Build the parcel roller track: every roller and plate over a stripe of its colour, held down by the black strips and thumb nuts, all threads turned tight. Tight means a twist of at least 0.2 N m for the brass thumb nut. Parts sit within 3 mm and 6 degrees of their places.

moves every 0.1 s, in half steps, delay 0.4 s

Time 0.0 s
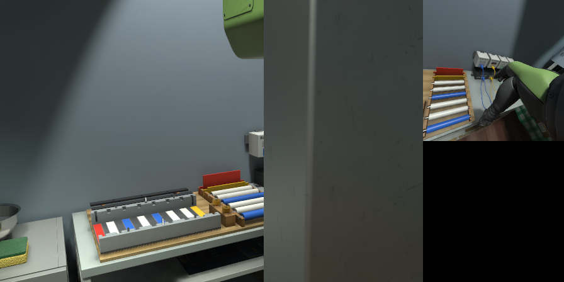C509 R555520506489598517523486596096t515488623i521606624m504606625r487607622e601518433

hold
Rm500498500
Ri498500500m500481499r500489501
Ri496500500m500456485r500458494
Ri495500500m502445462r502437467
Rm502458456r503449447
Ri498500500m502482468r502477457
Rr501496479
Rm500499494r500499493
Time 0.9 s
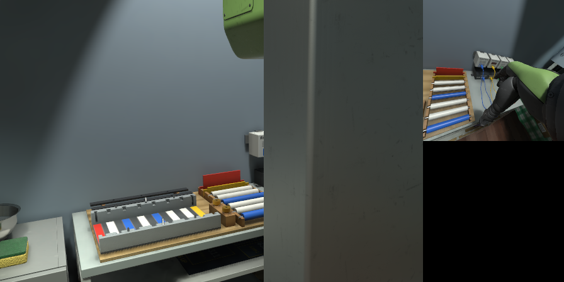C509 R555520506489598517523486596086t515488623i518605624m504573618r487578620e601518433

Rm500500496r500500495
R500494500
R500480500e499482502
R500466500e501464498
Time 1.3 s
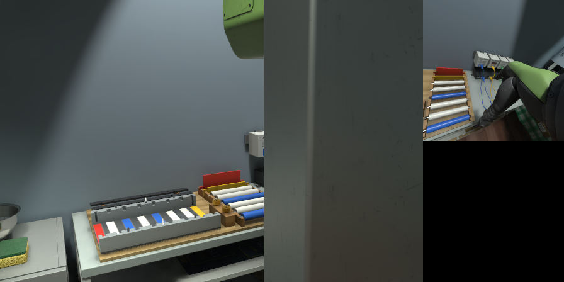C509 R555520506489598517523486596072t515488623i516605624m506544578r490540571e601518433

R500460500e501456496
R500466500e501460496
R500478500e501476498
hold
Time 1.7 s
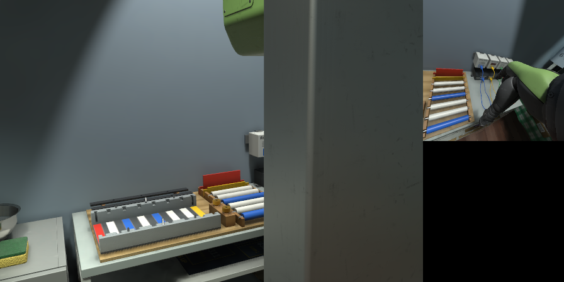C509 R555517506489598517523486596072t515488623i516605624m506544575r490540567e601516434

hold
hold
hold
hold
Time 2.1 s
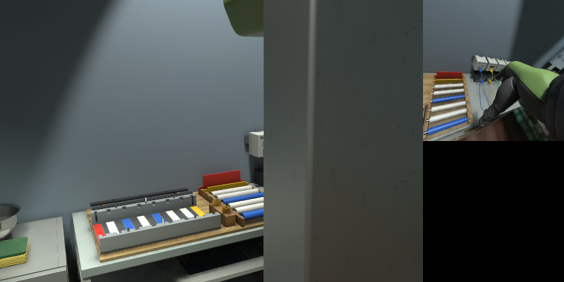C509 R555511506489598517523486596072t515488623i516605624m506544575r490540567e602508433

B501500494
B502500484
B503500472
B504500462
R503500499 B505500453
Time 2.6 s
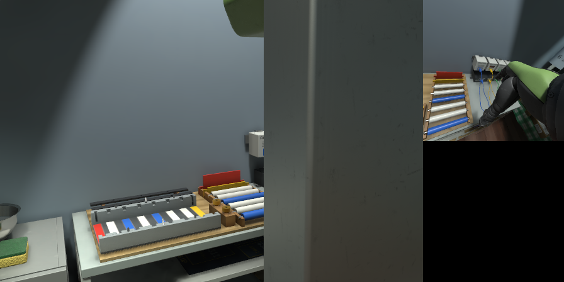C509 R555511506489598517523486596072t515488623i516605624m506544575r490540567e601508433

B506500444
B507500436
B508499430
B508499426
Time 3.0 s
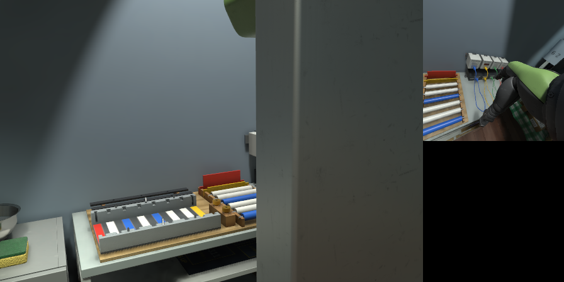C509 R564511505490598517531486594072t515488623i516605624m506544575r490540567e604508429

B508499424
R501500498 B509499423
B509499423
B508499424
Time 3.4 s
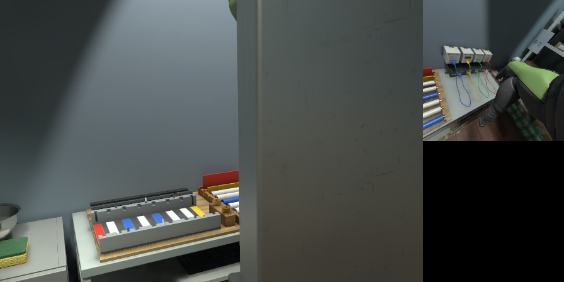C509 R585511500494598519548486587072t515488623i516605624m506544575r490540567e611508417

B508499428
B508499434
B507500440
B505500448
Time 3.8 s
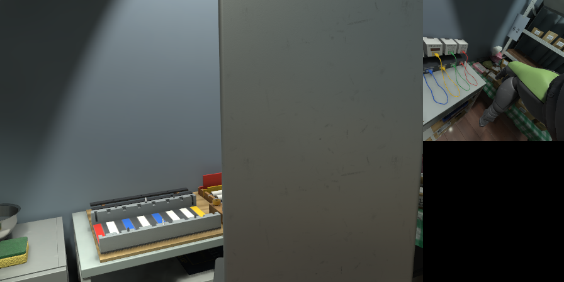C509 R610511488498598520567486573072t515488623i516605624m506544575r490540567e616508402

B504500457
R500498500 B504500467
B503500478
R499500502 B501500489
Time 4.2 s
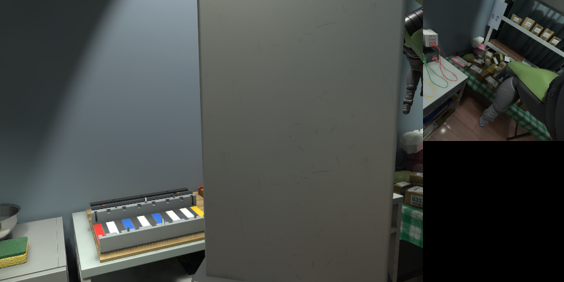C509 R629511473502598520581486558072t515488623i516605624m506544575r490540567e616508388

R499500504 B500500500
B501500510
B502500521
R499500502 B503500531
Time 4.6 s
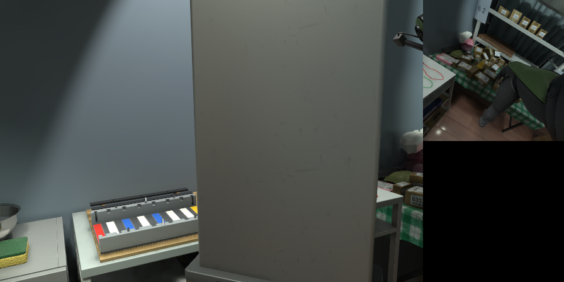C509 R637511464505598520586486549072t515488623i516605624m506544575r490540567e616508381

B504500541
B505500549
B505500557
R497500501 B506500563
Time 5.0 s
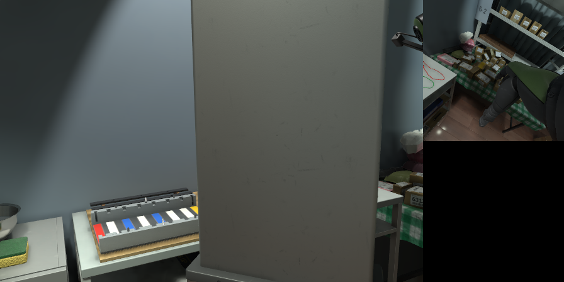C509 R636510467504598520585486551072t515488623i516605624m506544575r490540567e616508383

B506500569
B507500574
B507500577
B508500579
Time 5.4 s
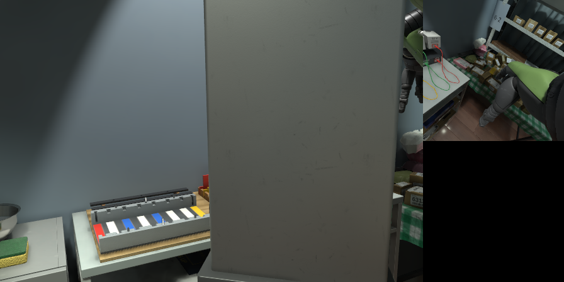C509 R625511483501598520577486563072t515488623i516605624m506544575r490540567e618508397

B508500580
R497498501 B508500580
B507500578
R498500499 B507500575
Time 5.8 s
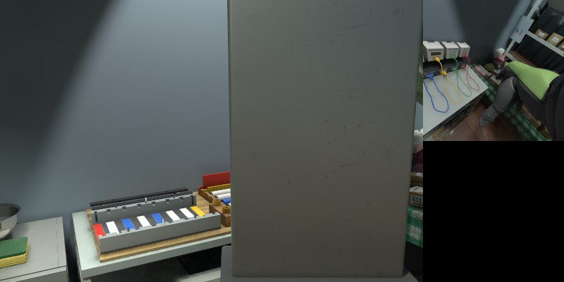C509 R605511504496598520561487578072t515488623i516605624m506544575r490540567e616508419

B506500570
B506500564
B506500557
R501500498 B505500549
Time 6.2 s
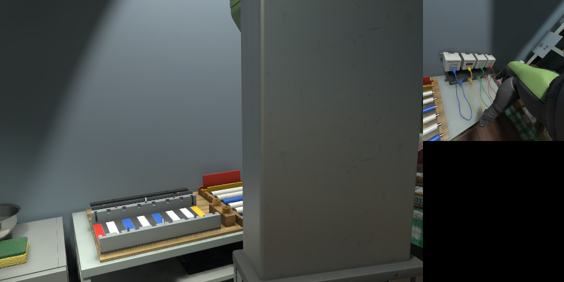C509 R578510522492598518541487590072t515488623i516605624m506544575r490540567e609509441

B504500541
B503500531
B502500521
R503500499 B501500511
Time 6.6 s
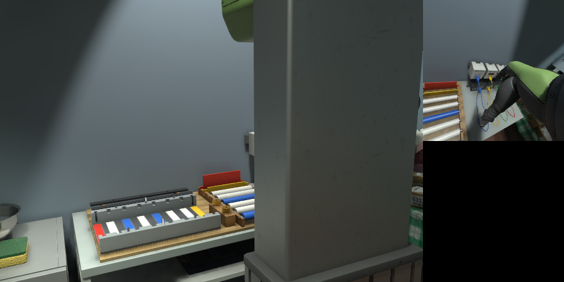C509 R554511530488598516522487597072t515488623i516605624m506544575r490540567e600509458

B501500506
B499500509
B497500520
R498498499 B495500532
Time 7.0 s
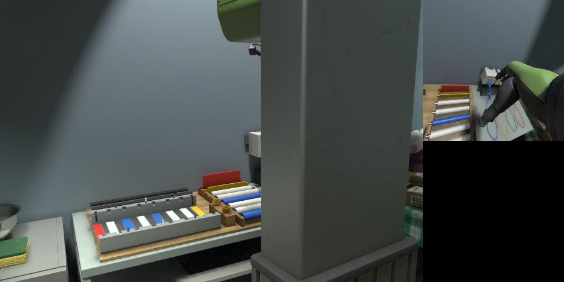C509 R540511533487598515512487598072t515488623i516605624m506544575r490540567e594509465

B494500542
B493500551
R498500499 B492500558
B491499565
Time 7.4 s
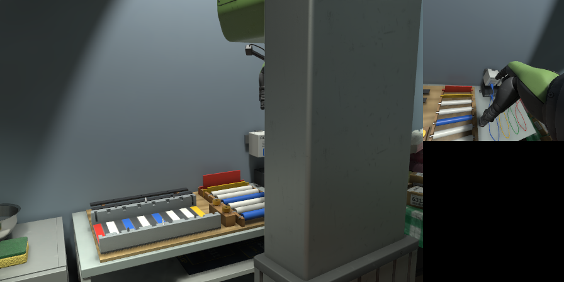C509 R537511533486598515509486599072t515488623i516605624m506544575r490540567e593508467

B490499571
B490499575
B489499577
R498500499 B489499578
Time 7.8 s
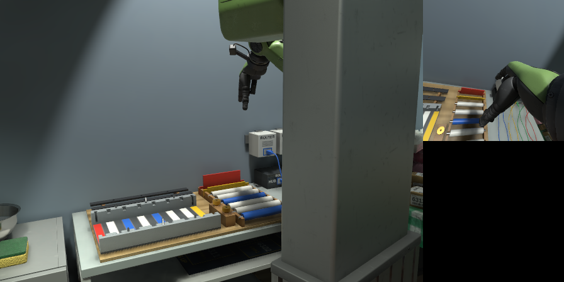C509 R519511529484598512494486599072t515488623i516605624m506544575r490540567e585508473

B489499577
B490499574
B490499570
B491499565
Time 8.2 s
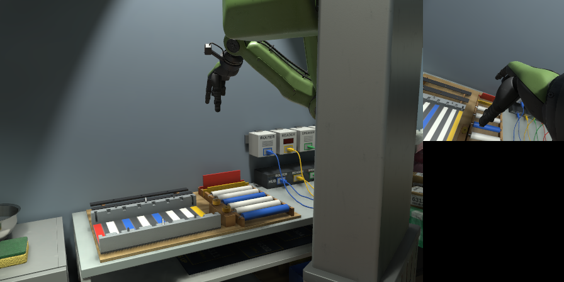C509 R495511519482598509472486595072t515488623i516605624m506544575r490540567e572508479

B492499558
B494499550
B495499542
R500500500 B496499532
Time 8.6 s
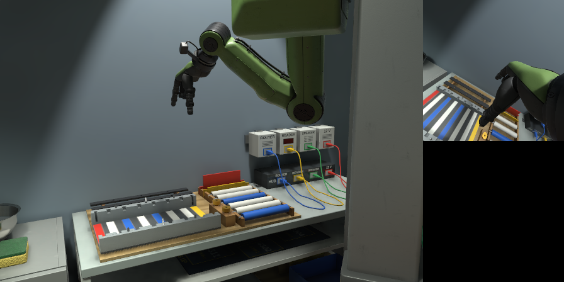C509 R474511504480598504451487586072t515488623i516605624m506544575r490540567e558509483

R502500501 B497500521
B499500510
R502500501
hold
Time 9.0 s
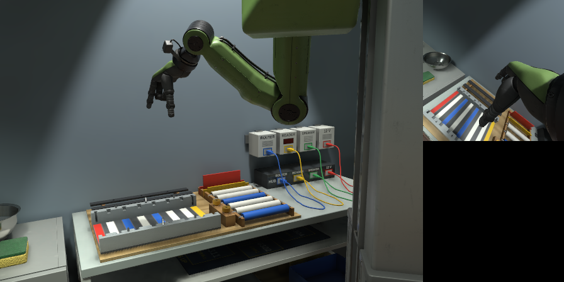C509 R462510491480598501438487577072t515488623i516605624m506544575r490540567e547509483

hold
hold
hold
R504510508501502498500t500502500i500499500
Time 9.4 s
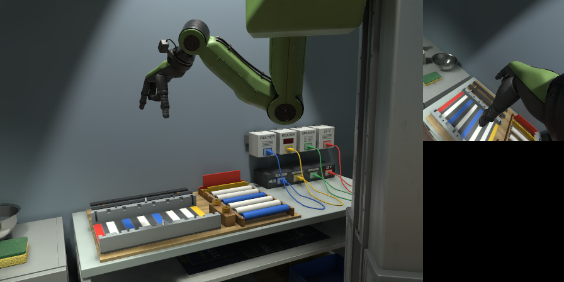C509 R459510487480598500435486575072t515488623i516605624m506544575r490540567e545508483

R508522520504502495500t500510501i500491501
R516540538507502492500t500513501i500488501
R524558553510502491500t500515501i500484501
R531568562510502491500t500513500i500486500
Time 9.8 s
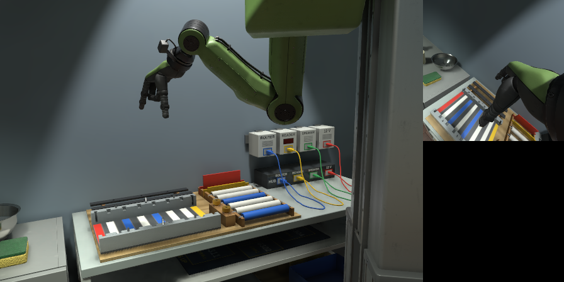C509 R459511487480598500435486575072t515488623i516605624m506544575r490540567e545508483

R536572566510500489500t500513500i500487500
R540574567508500488500t500514500i500487500
R544572566508500490500t500513500i500487500
R548570568506500489500t500510500
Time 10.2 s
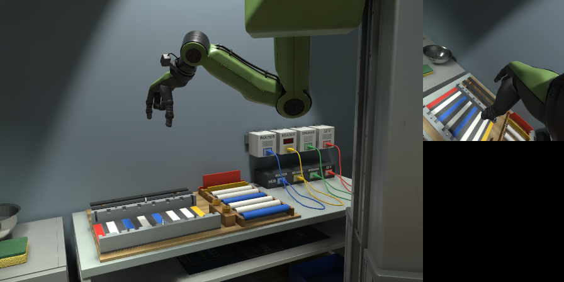C509 R463519495485599505435486575053t515501624i516592625m506544575r490540567e553504489

R550568568503502491500t500503500
R551568567503504492500t500501500i499498500
R553566567501504492500t500498500i499500500
R555566566499506496500t500508499i500492499m500500499r500500498
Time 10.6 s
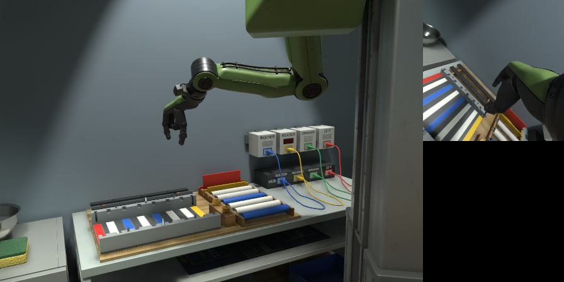C509 R472535510494599512434487574028t515517624i516575625m506544575r490540567e565493499

R557564567497508497500t500503500i500499500m501500500r500500499
R562564566496510499500t500509499i501492499m500500499r500500499
R562562566496512501500t500499500i500503500m500500501r500500501
R562560566495516502500
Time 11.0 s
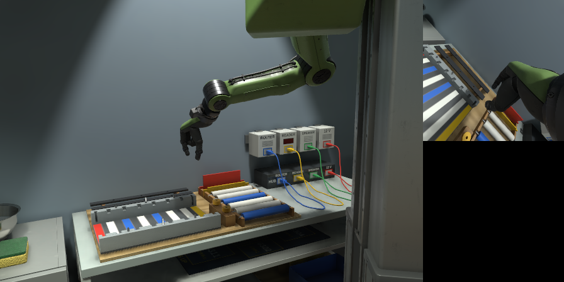C509 R485553527501599513435491576022t515521624i515571625m506544574r490540566e572482505

R564560565494520504500
R562556560494522506500
R555550553495522507500
R541536540496516505500
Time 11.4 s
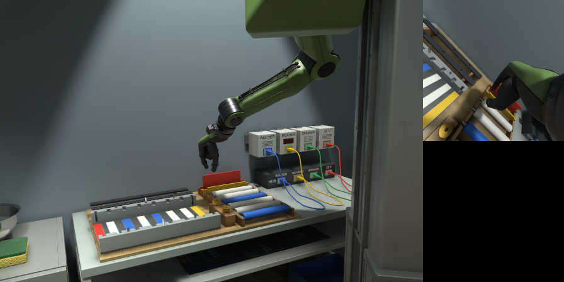C509 R497565539502599510441493580012t515527624i516566625m506544574r490540565e573480506

R525522526499510504500
R511510512499506502500
hold
hold
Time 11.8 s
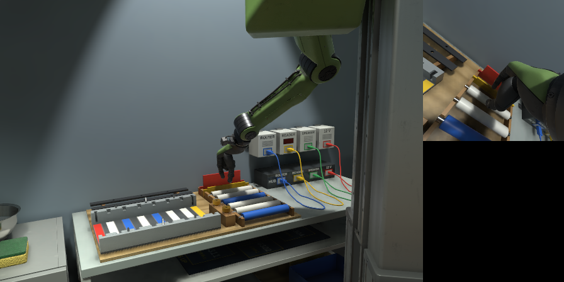C509 R510578552499600506454495589018t515524624i516570625m506544575r490540566e573483503

hold
hold
R499508502
R501518503
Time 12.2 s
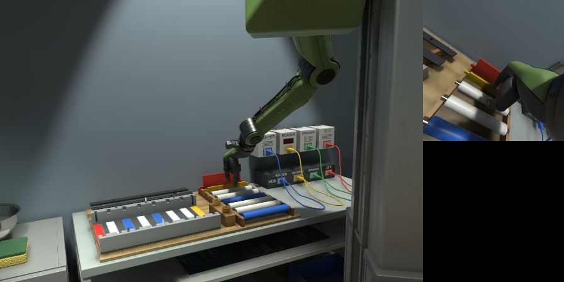C509 R514581556498600505459495591018t515524624i516570625m506544575r490540566e572485502

R502530501
R499536502
R500530500500500500500
R498518499
R500506500501500498500
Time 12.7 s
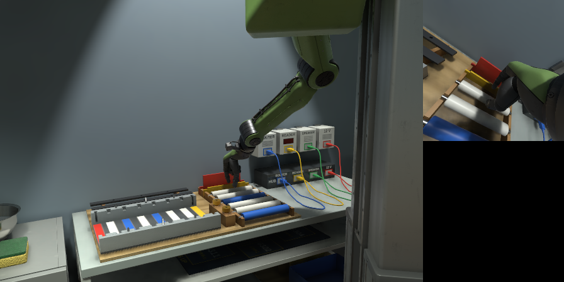C509 R514583556498600505459495591018t515524624i516570625m506544575r490540566e571487501

Ri499501501
R500500500500500500500
hold
R500502500t500503500i500496500
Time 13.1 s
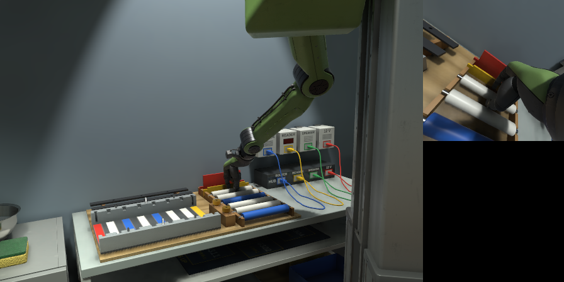C509 R514589556498600504459495591017t515524624i516569625m506544575r490540566e567492498

R500504500t500504501i500494500
R500506500i500494500
Rt500499500i500494500
Ri501494500
Rt500503499i500498499
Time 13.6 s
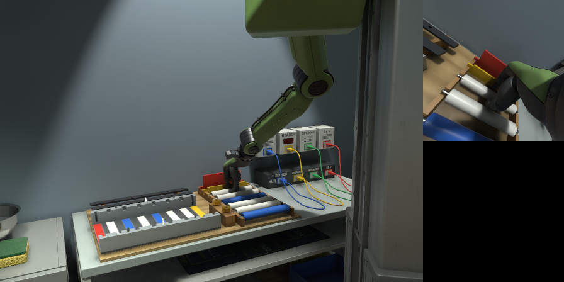C509 R514590556498600504459495591017t515525624i515569626m506544575r490540566e567492498

Rt501511498i501494498m500500499r500500499
Rt501517496i501490496m500500497r500500497
Rt501518495i502486495
R500494500t501517496m500500497r500500497
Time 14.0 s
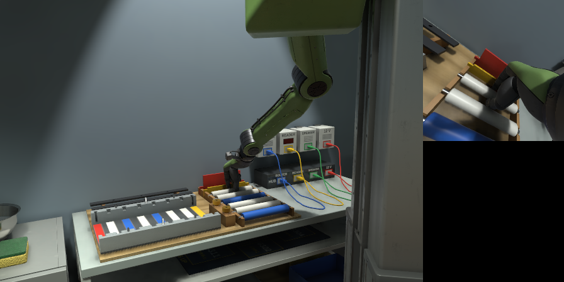C509 R514590556498600504459496591013t515525625i515562626m506544575r490540566e567493497

R500486500t501516496m500500497r500500497
R499472502501500503500m500500497
R496458499501502503500m500500497r500500497
R485448488499504504500
